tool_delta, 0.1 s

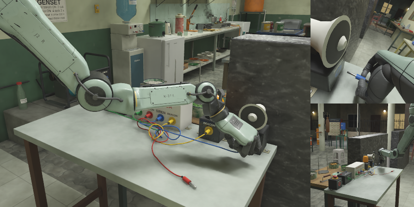R 304 488 821, 19 95 23, 77 0 -64, 0, tips 24 43 128, 25 68 130, 8 54 75, -14 52 67. Base. Camera 524, 0 35 94, 100 0 0

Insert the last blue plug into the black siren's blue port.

R503500501500500500500t501512493i502488493m500500499r500501498 B500500500
